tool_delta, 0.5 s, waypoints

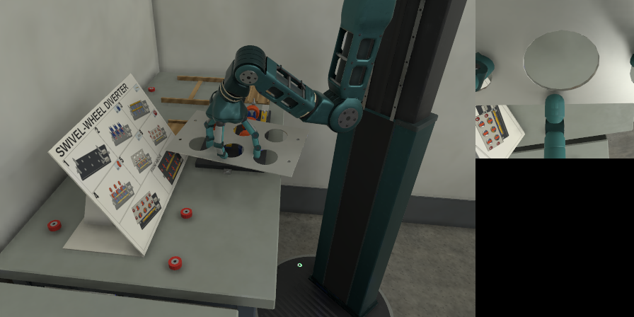R -28 493 778, -5 99 -13, 62 -7 -78, 85, tips 0 -67 152, 69 40 152, -5 3 149. Base. Camera 632, 0 55 84, 100 -1 0

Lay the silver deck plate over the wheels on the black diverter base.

R563380480512494562485t500541496i446468497m502499500 B500500500
